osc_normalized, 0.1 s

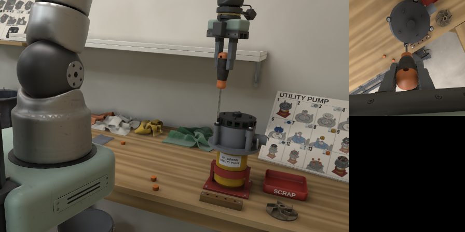R 471 -174 387, 0 -1 -100, -32 -95 1, 31. Base. Camera -325 -480 448, 84 48 -25, 51 -86 7

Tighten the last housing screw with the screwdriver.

[0.002, 0.002, 0.000, 0.003, 0.007, -0.223, 0.61, 0.000, 0.000, 0.000]
